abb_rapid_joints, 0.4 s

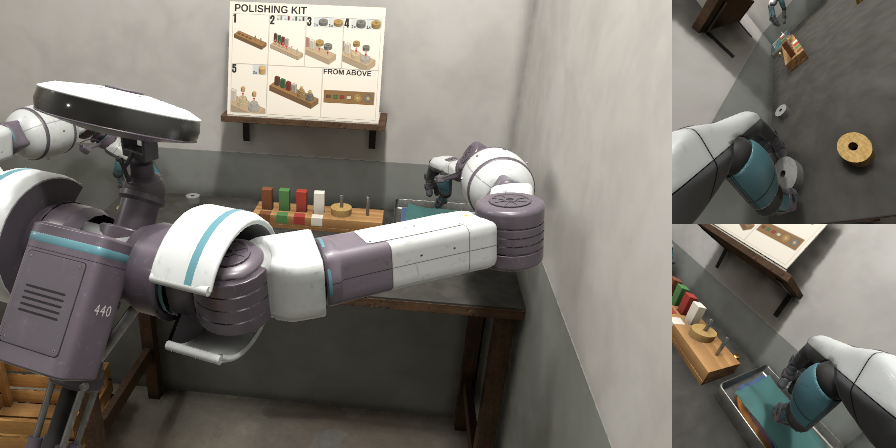R joints -45 126 77 75 125 -30 -37, 972 -331 923, 32 20 -92, 72 58 38, 25, tips 21 35 153, 30 80 155, 5 81 154. L joints 131 65 -101 66 125 -60 -72, 847 572 832, 15 9 -98, -51 86 0, 50, tips 21 -22 153, 30 -92 155, 6 -93 154. Torso joints 275. Base. Camera -619 -655 1582, 84 33 -43, 37 -93 3
T_ROB_R: MoveAbsJ [-45.4,125.7,77.2,75.5,124.9,-30.2,-36.7], vmax, fine, tool0;
T_ROB_R: g_MoveTo 24.9;
T_ROB_R: Set_thumb [21.3,35.4,153.2];
T_ROB_R: Set_index [29.7,80.4,154.7];
T_ROB_R: Set_middle [5.4,81.0,154.1];
T_ROB_L: MoveAbsJ [131.0,65.2,-101.0,66.2,125.4,-59.7,-72.0], vmax, fine, tool0;
T_ROB_L: g_MoveTo 50.3;
T_ROB_L: Set_thumb [21.0,-21.5,153.0];
T_ROB_L: Set_index [29.9,-91.8,154.5];
T_ROB_L: Set_middle [5.5,-92.5,154.0];
Set_torso [275.1];
Set_base [0.0,0.0,0.0];

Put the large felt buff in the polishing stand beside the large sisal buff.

T_ROB_R: Set_thumb [21.3,35.5,153.2];
T_ROB_R: Set_middle [6.1,81.7,154.0];
T_ROB_L: MoveAbsJ [134.9,68.3,-101.0,75.5,119.0,-58.0,-60.4], vmax, fine, tool0;
T_ROB_L: g_MoveTo 35.3;
T_ROB_L: Set_thumb [21.3,-26.9,152.5];
T_ROB_L: Set_index [29.8,-89.1,153.7];
T_ROB_L: Set_middle [5.6,-90.7,153.6];
Set_base [0.1,0.0,0.0];
